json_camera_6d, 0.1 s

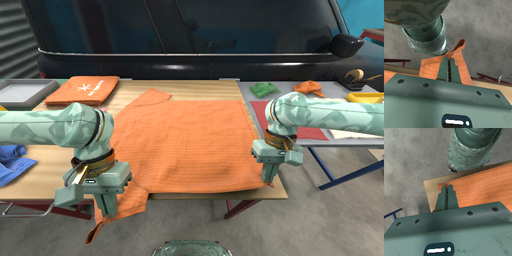R 228 151 389, 0 92 40, -100 0 0, 3. L -195 196 304, 0 95 32, -100 0 0, 4. Base. Head 0 49. Camera 1249, 0 -66 -75
{"right": {"position": [0.228, 0.151, 0.389], "rotation": [-0.006, 0.396, -0.918, -1.000, -0.003, 0.005], "gripper": 0.003}, "left": {"position": [-0.195, 0.196, 0.304], "rotation": [0.000, 0.323, -0.946, -1.000, 0.003, 0.001], "gripper": 0.004}, "base": [0.000, 0.000, 0.000], "head": [0.000, 0.850]}

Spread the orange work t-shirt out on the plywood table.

{"right": {"position": [0.228, 0.151, 0.389], "rotation": [-0.005, 0.396, -0.918, -1.000, -0.004, 0.003], "gripper": 0.000}, "left": {"position": [-0.195, 0.196, 0.304], "rotation": [0.000, 0.323, -0.946, -1.000, 0.003, 0.001], "gripper": 0.006}, "base": [-0.001, 0.000, 0.000], "head": [0.000, 0.848]}
